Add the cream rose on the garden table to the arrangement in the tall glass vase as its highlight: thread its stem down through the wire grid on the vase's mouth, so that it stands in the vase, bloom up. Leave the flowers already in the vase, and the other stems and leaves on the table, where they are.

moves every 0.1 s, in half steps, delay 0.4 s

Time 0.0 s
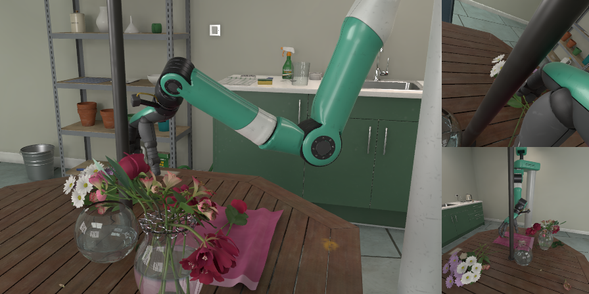C516 R450588527494600501443496582119t521486652i530630654m506630655

hold
R501502508500496502500t500506501i500494501m500494500
R503506523502488502500t500511501i500489501m500488500
R505508539503482504500t500511501i500488501m500488500
R506510551503476508500t500512500i500489500m500488500
R506512561503470508500t500512500i500489500m500488500
R504512565505468511500t500512500i500490500m500488500
R500514566507468511500t500513500i500490500m500488500
R497514568507468511500t500511500i500489500m500488500
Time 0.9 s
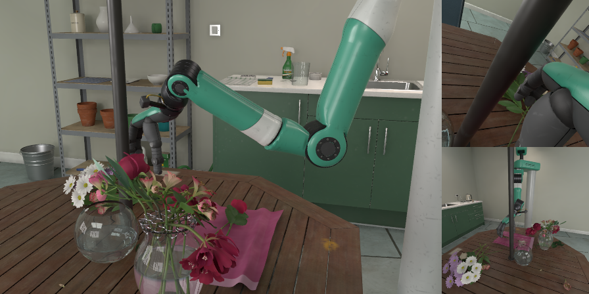C516 R450590533491600502434493575100t522498653i530617655m506618654

R491518569507468509500t500510500i500489500m500488500
R487520571507468509500t500509500i500489500m500488500
R487520573507468511500t500509500i500488500m500488500
R488520575506468513500t500509500i500488500m500494500
R488520575506468513500t500509500i500494500m500495500
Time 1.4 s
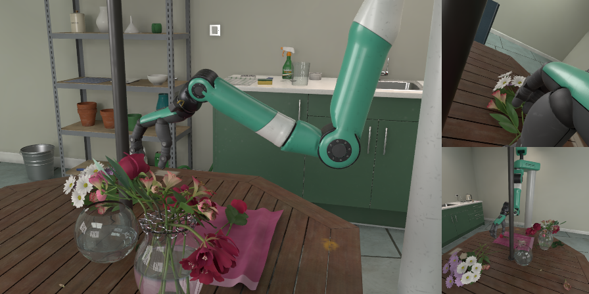C516 R450594551482598502415483551064t521516653i530600655m506600655

R491518573506468513500t500502499i500496499
R495518572506470513500t501513497i500489497m500492498
R495516570508470513500t500502500i500499500m500498500
R496520566508470513500t500509499i500495499m500497499
R496522566508470513500t501517496i500491498m500495499
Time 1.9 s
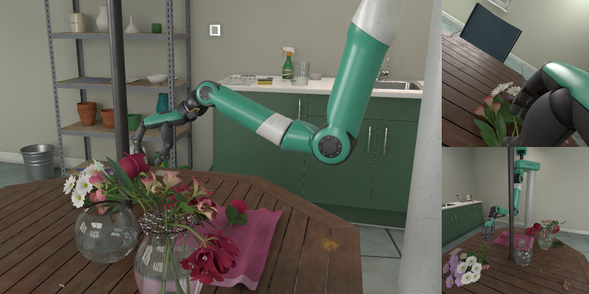C516 R446599572472596501406472520036t521529653i530585655m506587655

R496524566508468513500t500498501i500503501m500501501
R495524568509468511500m500503501
R493524568510470513500
R492524565510472515500
R486534547507480511500
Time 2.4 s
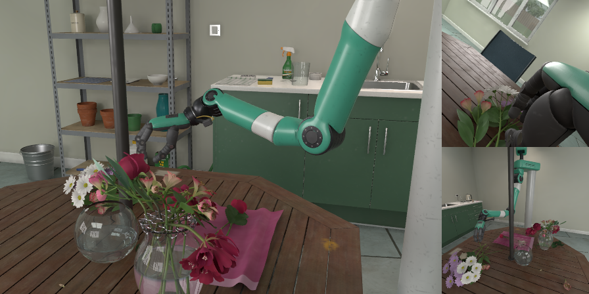C516 R445605591460591498409460490013t522544650i530574653m506580653

R475546521
R473548503502498500500t500499500
R478538497
R488522496
hold
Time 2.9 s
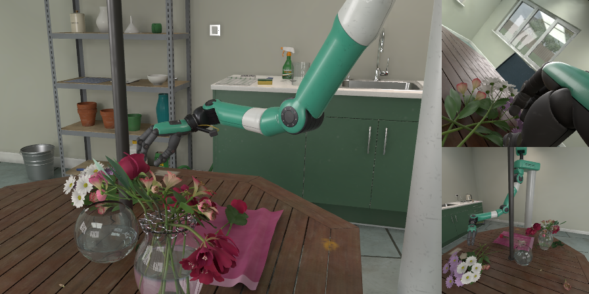C516 R441613606450586494420451466031t522533653i530583655m506584654

R500502500
hold
hold
R496506499
R488518498
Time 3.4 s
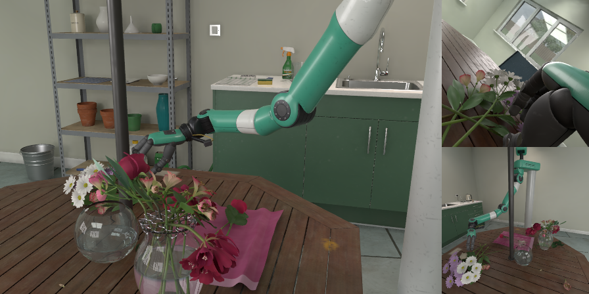C516 R437620606450586494420451465031t522532653i530583655m506584654

R484526498
R484528498
R484528498
R482530498
R484528498
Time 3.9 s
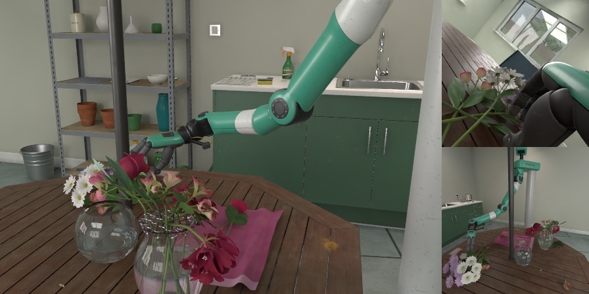C516 R436623606450586494420451465031t522532653i530583655m506584654

R486522500
R492514499
hold
R500502500
hold
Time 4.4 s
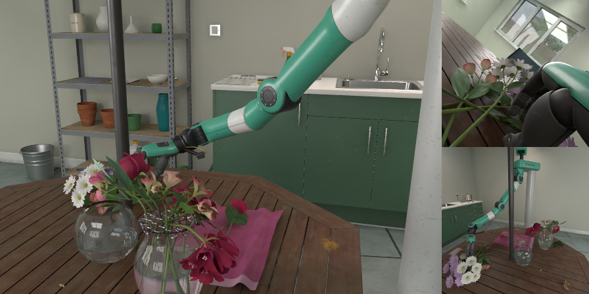C516 R431631605450586494420451465031t522532653i530583655m506584654

R500498500498500500500
hold
R500500500
Rt500502500i500496500m500498500
Rt500505500i500494500m500495500
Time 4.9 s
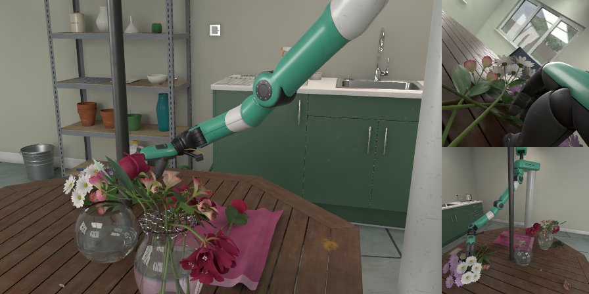C516 R430632605450586494420451465031t522532653i530583655m506584654

Ri500493500
Rt500505500i500493500m500495500
Rt500504500i500493500m500495500
Rt500504500i500493499m500495500
Rt500504500i500493499m500495500
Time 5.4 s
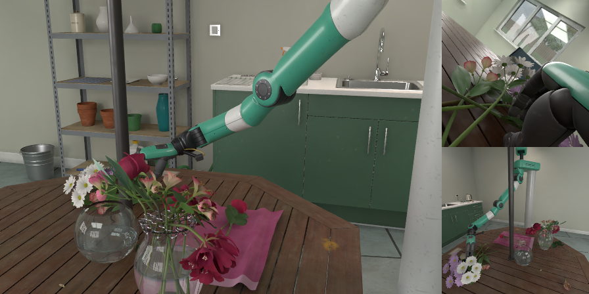C516 R430632605450586493420451465025t522535653i530579655m506581655

Rt499504500i500499500m500495500
Rt499500500i500499500m500499500
Rt500504499i500498499m500499499
Rt501508498i500494498m500499499
Rt501511496i500493497m500497498
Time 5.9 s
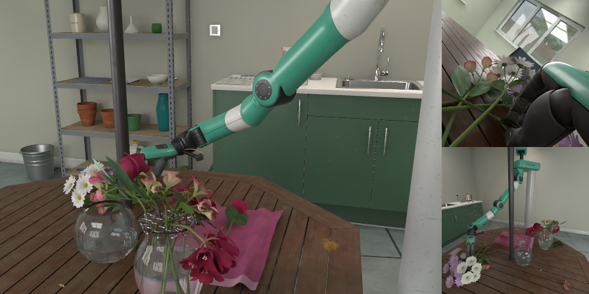C516 R430632605450586493420451465011t522540653i530570655m506574655

R500498500t501509497
R508490501t500508497i499493498m500495498
R520480503t500506499
R536478505
R550484506i500495498
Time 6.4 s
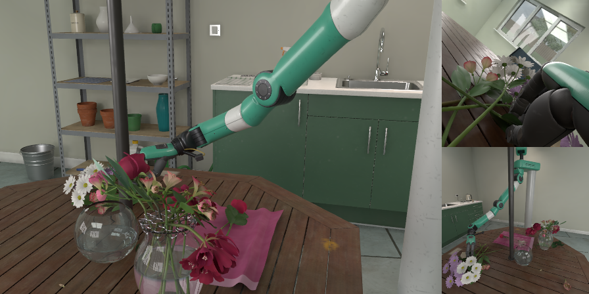C516 R430632605450586493420451465004t522546652i530567654m506573654

R561490508t501506499i500494498
R564494506
R566496506500500500500m500497499
R565496508
R565496508t500507498i500492498
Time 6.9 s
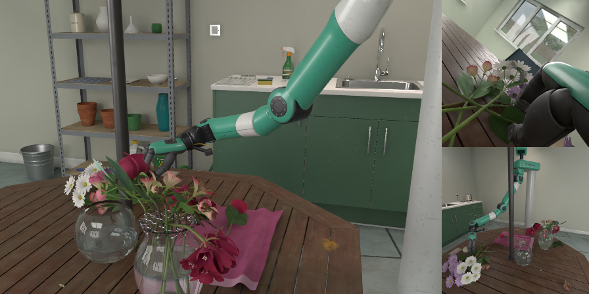C516 R440628606450586494420451465000t522548652i529566654m506570653

R565492508
R560476508
R552458507
R540446505
R526440503
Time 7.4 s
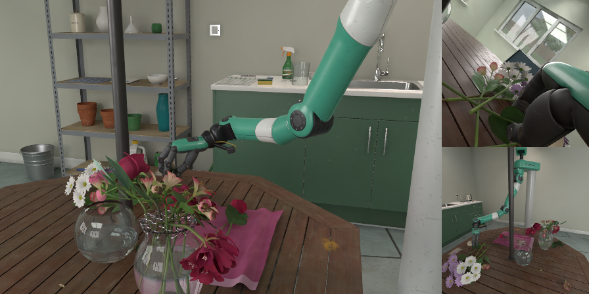C516 R458626608450586494420451465000t522548652i530566654m505570653

R516448502
R512464502
R504482502
R500494502
hold
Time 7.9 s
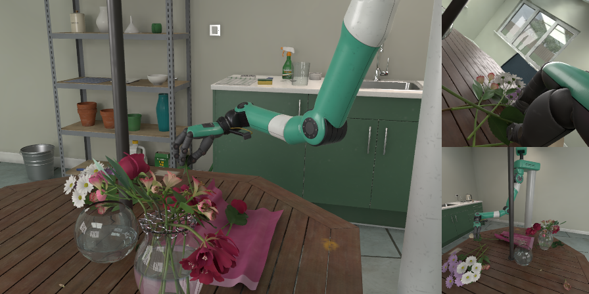C516 R470613609450586494420451465000t522547652i530565655m505570653

hold
hold
hold
R500488486501496504500
R498474471503490510500
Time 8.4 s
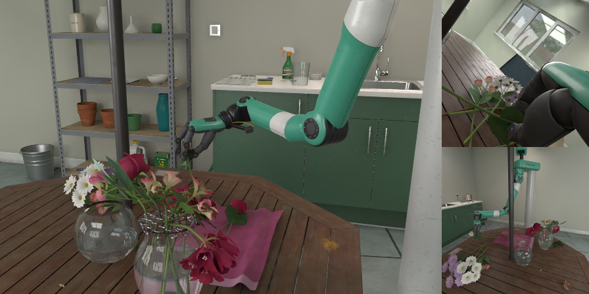C516 R471610610450586494420451465000t522547652i530565655m505570653

R497460457504484515500
R497452445506480517500
R498448435505476521500
R499444431505474523500
R499444425507474523500
R498444423507474523500
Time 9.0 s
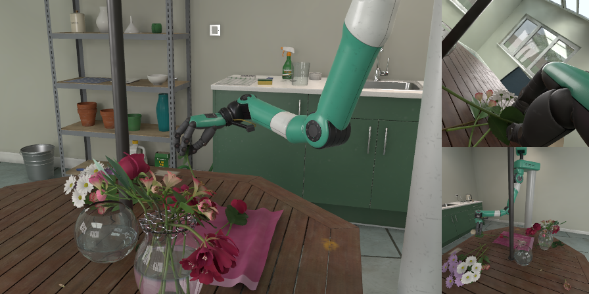C516 R470603602444582492428446457000t522547652i530565655m505570653

R500444423505474523500
R500444421505472523500
R500444421507472523500
R498444419507474525500
R498442419505474525500
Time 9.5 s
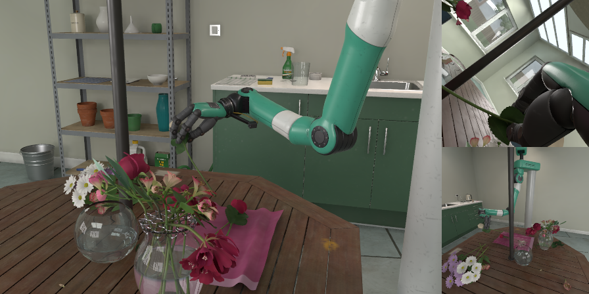C516 R469587581431570483453437438000t522547652i530565655m505570653

R498442421505472523500
R497440425505472523500
R495438427505474525500
R495436427505474523500
R495436429507472523500
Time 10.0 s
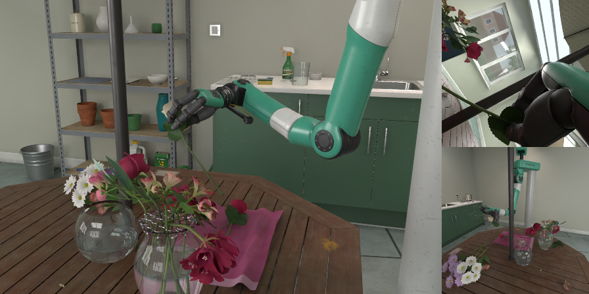C516 R468570559423555469484436425000t522547652i530565655m505570653

R494434433507472523500i500492497m501497500
R494434435507474523500
R494436435507474525500
R494438435507474525500
R492440434507474523500
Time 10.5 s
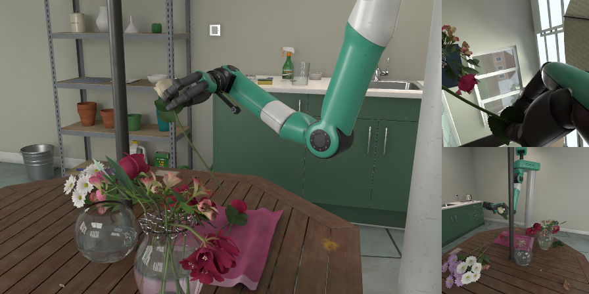C516 R467552537422541453517442421000t522547652i530565655m505570653

R493442433507474523500
R493444429507476523500
R494448425507476523500
R492454418505474523500
R493458414503474525500
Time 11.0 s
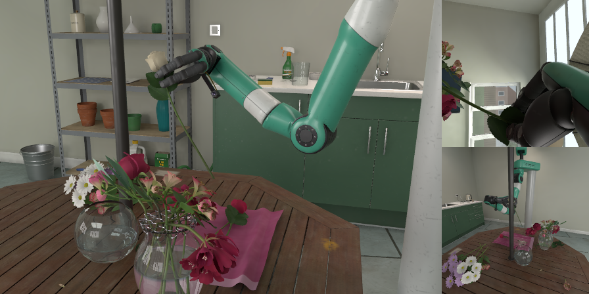C516 R466534518427528437548456424000t522547653i530565654m506570655

R495462411503476523500
R496468409503476521500
R498474407501476520500
R502476407500478518500
R504480418500482516500
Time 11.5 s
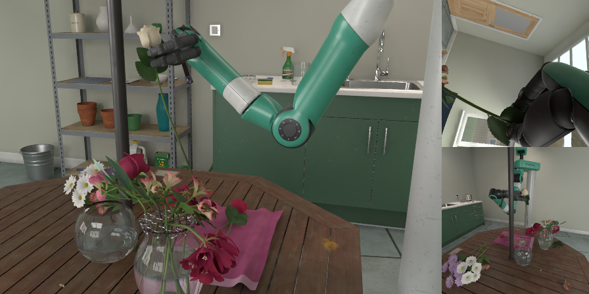C516 R464520495439517422573474437000t522547653i530565654m506570655

R505486432498486512500
R504490450499490510500
R505494464499492506500
R502496482500496502500
hold
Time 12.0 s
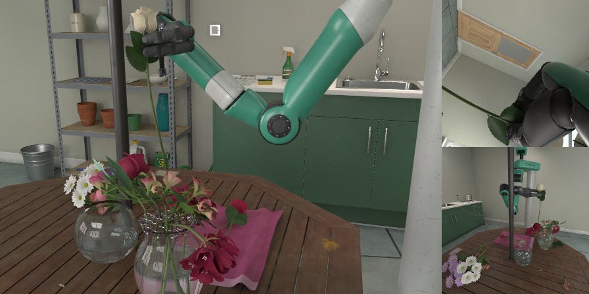C516 R465513469454509412588489453000t522547653i530565654m506570655

hold
hold
R502514498494500501500
R504528497490500501500
R504536497492500499500
R502538496
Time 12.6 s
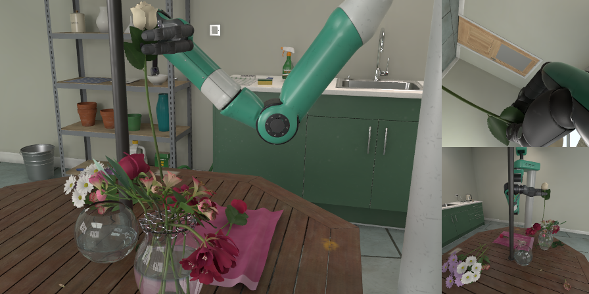C516 R465512463458507410590492457000t522547653i530565654m506570655

R504534497
R504530497
R502526498
R502524498
R502524498
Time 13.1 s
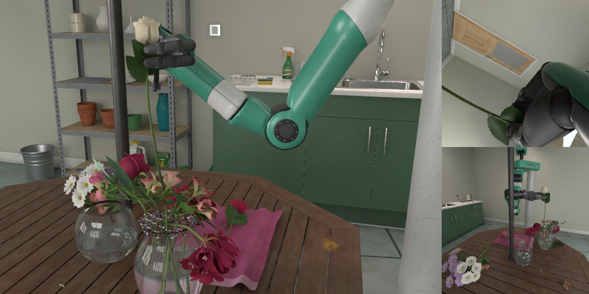C516 R466519462458502409590490458000t522547653i530565654m506570655

R502524498
R504530499
R504536499
R502542498
R502548498500500498500t501507498m500496498
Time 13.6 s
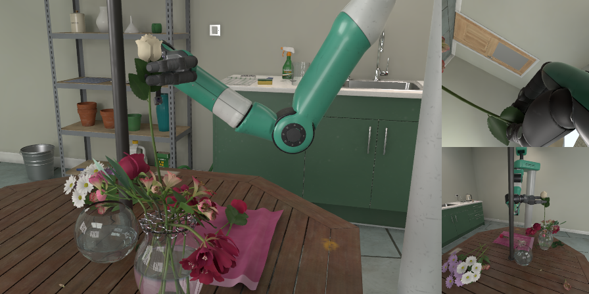C516 R467527461458502409590490458000t522547653i530565654m506570655

R504552497
R504554497
R504556499500500498500
R504556499
R506554497
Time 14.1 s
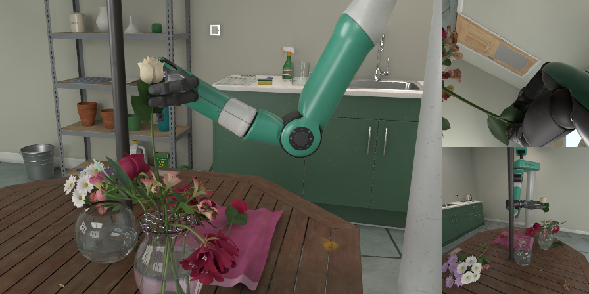C516 R468537461458502409590489458000t522547653i530565654m506570655

R506554497
R506552497
R507548495
R507544495
R507540495
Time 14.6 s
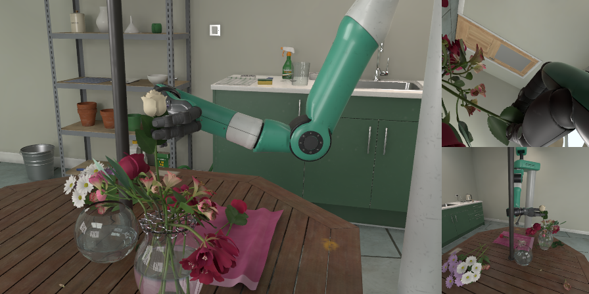C516 R469553460458502409590488458000t522547653i530565654m506569654

R507534495
R504530497500500498500
R502526496
R502522496
R502512498
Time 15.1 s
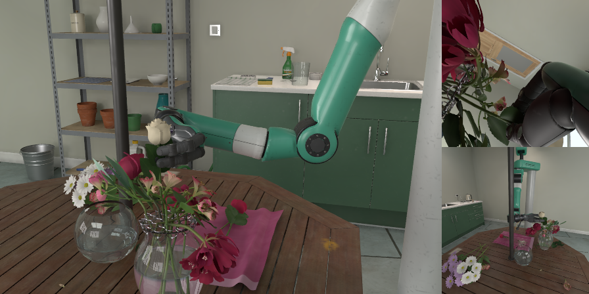C516 R471566459458502409590488458000t522547653i530565654m506569654

hold
hold
Rt501505499i499494498m500498499
Rt500502499i500498499m500499499
Rt500499500i500501500m500501500
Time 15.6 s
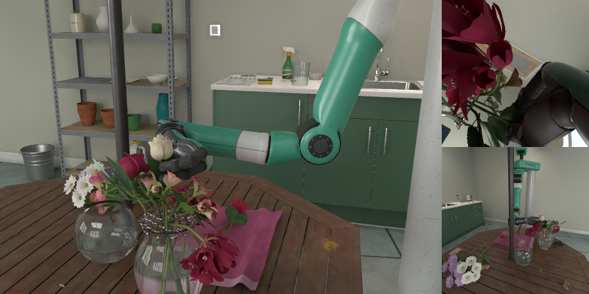C516 R472573457458502409590487458000t522547653i530565654m506569654

Rt500499500i500502500m500502500
Rt500498500i500502500m500502500
Rt500498500i500502500m500503500
Rt500494500i500507500m500506500
Rt500489500i500514500m500511500
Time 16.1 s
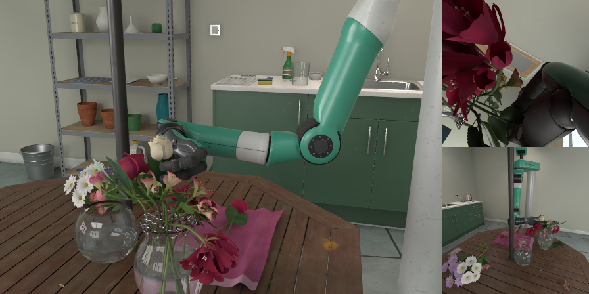C516 R472573458458502409590487458002t522546653i530566655m506570654

Rt500484500i500519500m500515500
Rt500481500i500520500m500517500
Rt500481500i500519500m500517500
hold
Rt500491500
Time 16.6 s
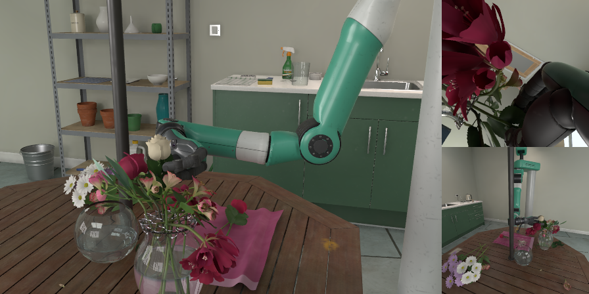C516 R472573458458502409590487458020t522537653i530576655m506579654

hold
Rt500496500
hold
R500500502
R506500515t500498501
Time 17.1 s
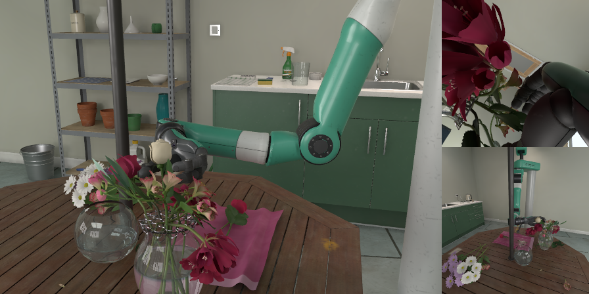C516 R472573458458502409590488458061t521517653i530598655m506598654

R512500530500502500500t500498501
R517500539
R519500541500502500500t502498500
R521496543t501501500
R520490547500502500500t500503499
